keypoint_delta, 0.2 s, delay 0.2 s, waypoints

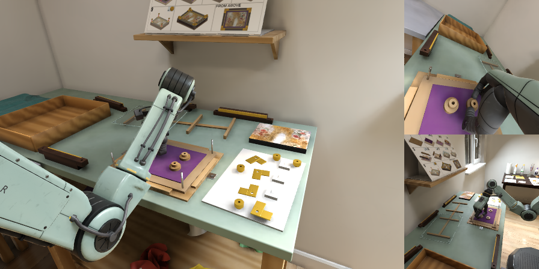R -158 392 657, -4 100 -3, -55 0 84, 13, tips 22 34 129, 23 77 130, 8 54 76, -13 51 67. Base. Camera 411, -2 46 89, 100 3 0

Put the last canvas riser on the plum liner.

R500501500502499496498499504t500499500i500501500m500499501r500500500
